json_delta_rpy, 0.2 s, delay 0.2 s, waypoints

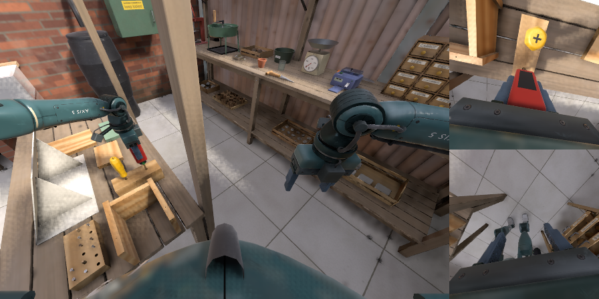R 340 -204 289, 0 2 -100, -1 -100 -2, 80. L 570 352 174, -1 0 -100, 78 62 -1, 42. Base. Head 0 44. Camera 112 0 636, 72 0 -70, 0 -100 0

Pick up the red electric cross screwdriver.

{"right": {"position": {"x": 0.6, "y": 0.6, "z": -0.9}, "rotation": {"roll": 0.6, "pitch": 0.0, "yaw": -0.5}}, "left": {"position": {"x": 0.2, "y": 0.2, "z": 61.4}, "rotation": {"roll": -0.4, "pitch": -0.3, "yaw": 0.2}, "grip": 0.29}, "base": {"forward": -0.5, "left": 0.2, "turn_left": 0.0}}
